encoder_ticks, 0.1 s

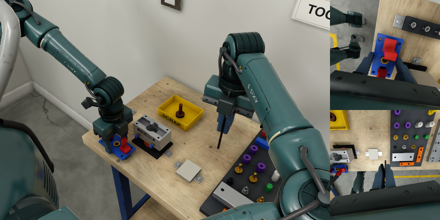R joints 106 39 -93 89 -77 98 -142, 496 -196 223, -2 0 -100, 20 -98 0, 4. L joints 105 25 -122 111 -85 61 -9, 391 87 34, -1 0 -100, 100 0 -1, 55. Torso joints 399. Base. Camera 57 -368 707, 56 45 -69, 64 -77 2
3252,2496,985,3058,1169,3159,435,4,3239,2330,654,3308,1076,2745,1945,55,399,0,0,2048

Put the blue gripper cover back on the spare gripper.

3253,2496,985,3058,1170,3160,435,0,3258,2327,647,3312,1093,2741,1942,45,398,0,0,2048
